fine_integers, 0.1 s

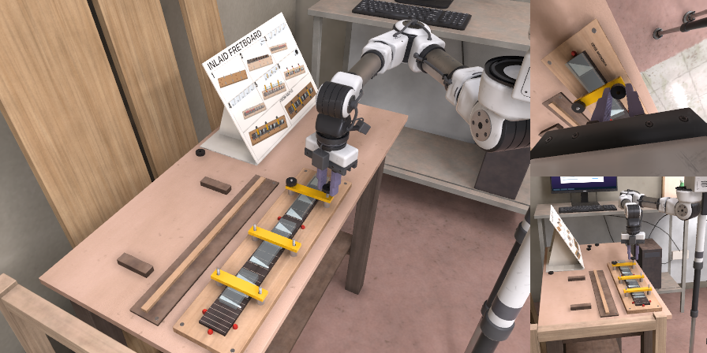R 536 141 76, 0 0 -100, -98 19 0, 25. Base. Camera 175 887 753, 46 -64 -62, -82 -57 -2
53639,14066,7590,-19998,24218,45,2490,0,0,0

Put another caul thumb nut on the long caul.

53673,14086,6724,-19999,24209,49,0,0,-5,0
